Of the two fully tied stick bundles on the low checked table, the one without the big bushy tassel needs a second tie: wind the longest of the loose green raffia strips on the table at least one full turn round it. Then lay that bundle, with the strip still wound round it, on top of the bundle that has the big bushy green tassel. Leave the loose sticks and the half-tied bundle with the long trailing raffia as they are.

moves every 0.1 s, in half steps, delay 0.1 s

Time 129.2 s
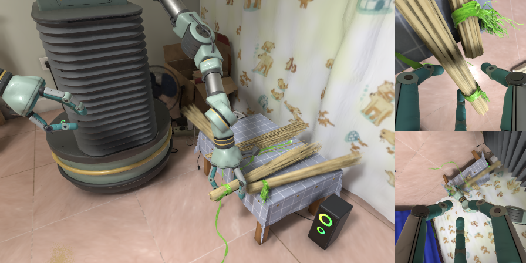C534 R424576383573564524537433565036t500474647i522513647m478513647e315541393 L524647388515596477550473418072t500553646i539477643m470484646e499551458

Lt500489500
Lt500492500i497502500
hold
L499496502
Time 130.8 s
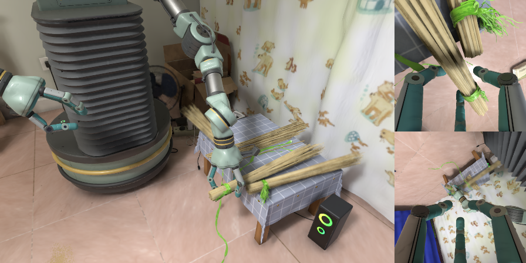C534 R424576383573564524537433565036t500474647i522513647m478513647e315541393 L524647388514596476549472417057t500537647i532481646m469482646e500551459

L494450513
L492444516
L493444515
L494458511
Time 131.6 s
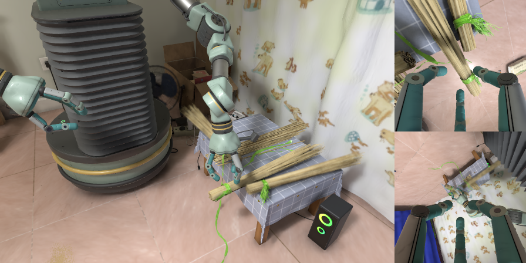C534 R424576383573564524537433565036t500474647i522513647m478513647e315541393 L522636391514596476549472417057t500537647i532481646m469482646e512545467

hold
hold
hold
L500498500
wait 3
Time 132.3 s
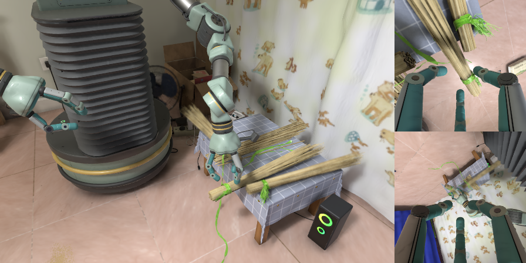C534 R424576383573564524537433565036t500474647i522513647m478513647e315541393 L522636391514596476549472417057t500537647i532481646m469482646e512545467

L497494503506508496500t500495500i497502500m503502500
L496492507514520490500t500488500i490506500m510506500
L492490510523534480500t500488500m510506500
L489488513532546475500t500487500i490506500m510506500
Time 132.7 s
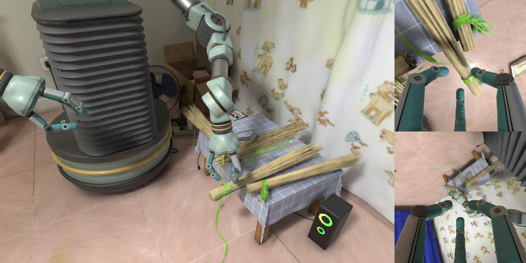C534 R424576383573564524537433565036t500474647i522513647m478513647e315541393 L522636391516597479544474414045t500529647i527484646m474485647e512544466

L489488515535552472500t500494500i491505500m505502500
L488486517537556470500t500495500i496502500m504502500
L488488517538556468500t500499500m502501500
L490490518538556468500t500493498i494504497m508505497
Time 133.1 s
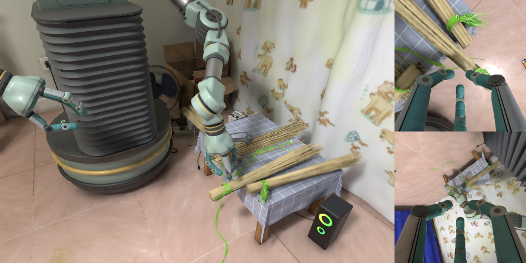C534 R424576383573564524537433565036t500474647i522513647m478513647e315541393 L521634394527596491514487402026t500520647i518489647m481489647e510541460

L490498518538556468500t500499500i498501500m502501500
L494506517540556469500t500495498i494504498m506503498
L497514516540556469500t500503500i501499501m498499501
L499520516540556469500t500502501i501499501
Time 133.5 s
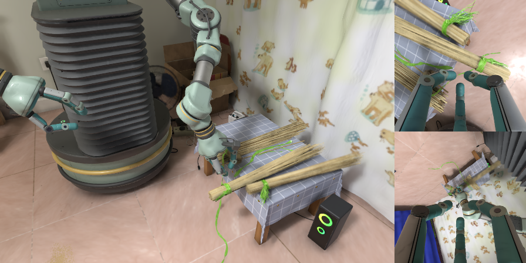C534 R424576383573564524537433565036t500474647i522513647m478513647e315541393 L520634397542591501483509402017t500516646i514492645m486492645e505538453

L501524517538556468500t500503501
L503526518537554470500
L511528516532546475500
L519530513524536479500
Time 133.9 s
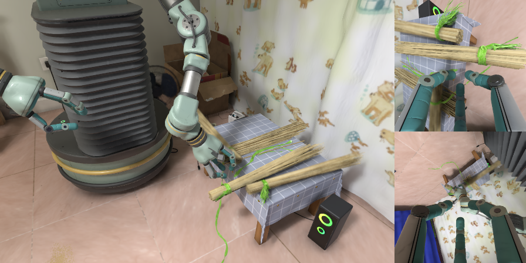C534 R424576383573564524537433565036t500474647i522513647m478513647e315541393 L521638399557582504458534416022t500519646i516491646m483490646e497541448

L523528512515524486500
L520524509510516491500
hold
L505506504503504499500
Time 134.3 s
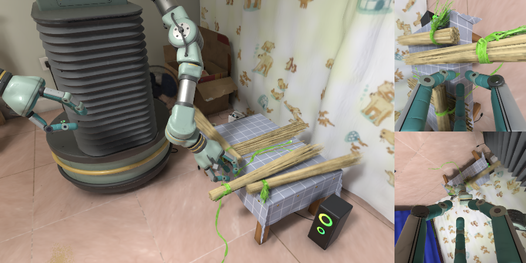C534 R424576383573564524537433565036t500474647i522513647m478513647e315541393 L524643401564577503450545426022t500519646i516491646m483490646e490546448

hold
hold
hold
L503500503
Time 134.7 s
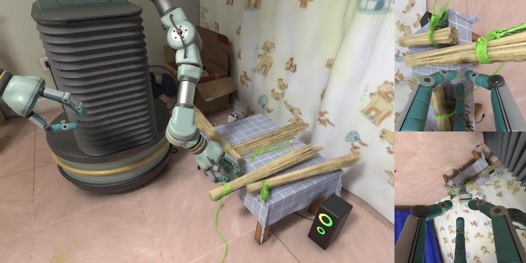C534 R424576383573564524537433565036t500474647i522513647m478513647e315541393 L524644401564576503450546427022t500519646i516491646m483490646e489548448

L507502504
L513508506
L515510507
L516514510
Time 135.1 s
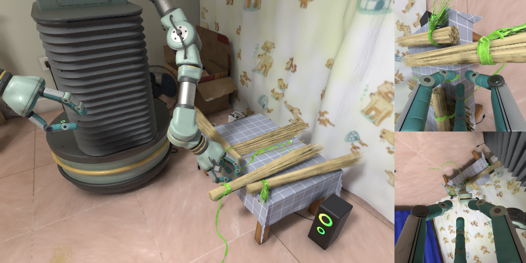C534 R424576383573564524537433565036t500474647i522513647m478513647e315541393 L526645401564576503450546427022t500519646i516491646m483490646e489548448

L518512510
L515510507
L511508506
hold
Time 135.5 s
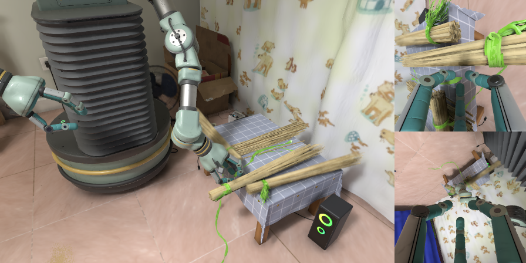C534 R424576383573564524537433565036t500474647i522513647m478513647e315541393 L528647403564576504450546427022t500519646i516491646m483490646e487551450

L503500503
hold
hold
hold
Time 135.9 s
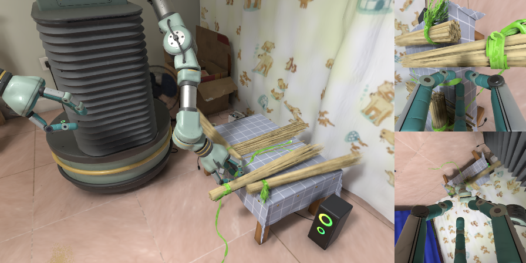C534 R424576383573564524537433565036t500474647i522513647m478513647e315541393 L529648403564576503450546427022t500519646i516491646m483490646e486552450

hold
hold
L499494504
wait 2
L499496502
hold
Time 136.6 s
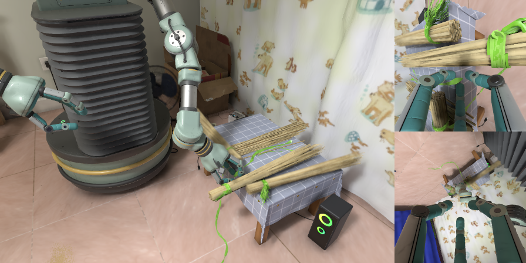C534 R424576383573564524537433565036t500474647i522513647m478513647e315541393 L529648403564576503450546427022t500519646i516491646m483490646e487552450

hold
hold
Lt500519500i489507498m511506499
Lt500522502
Lt500523502i489506498m512507498
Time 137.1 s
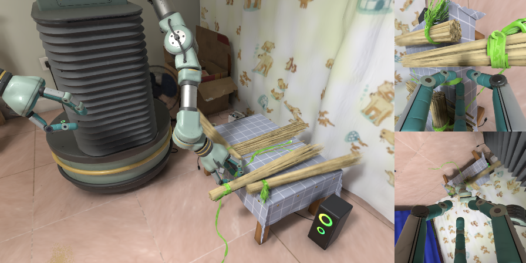C534 R424576383573564524537433565036t500474647i522513647m478513647e315541393 L529648403564576503450546427022t500528647i512493646m487493646e487552450

Lt500523499
hold
hold
hold
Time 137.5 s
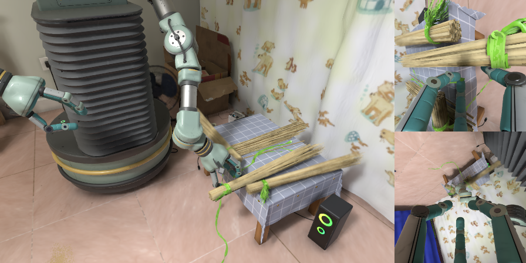C534 R424576383573564524537433565036t500474647i522513647m478513647e315541393 L529648403564576503450546427032t500554647i508497646m491497647e487552450

Lt500501500
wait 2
L497488501504506501500
L496478501508512501500
L496460501512516502500
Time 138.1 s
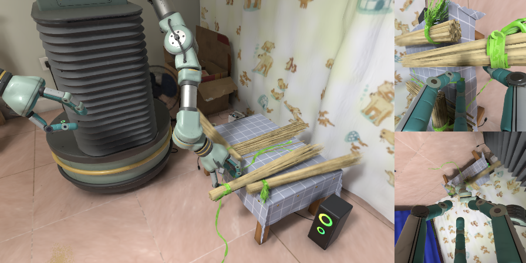C534 R424576383573564524537433565036t500474647i522513647m478513647e315541393 L529648403564577503449546427034t500556646i508497646m491497647e487552450

L495446503512516502500
L497436501508514503500
L499434504506510502500
L501442503
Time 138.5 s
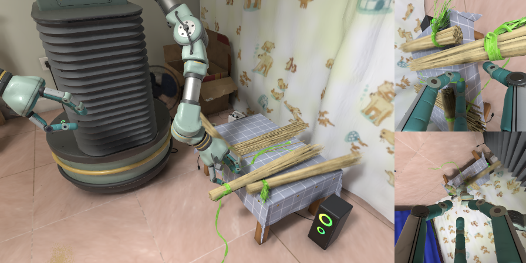C534 R424576383573564524537433565036t500474647i522513647m478513647e315541393 L528641403564577502443549435034t500556646i508497646m491497647e496544449

L499454502501504503500
L499472502
hold
hold
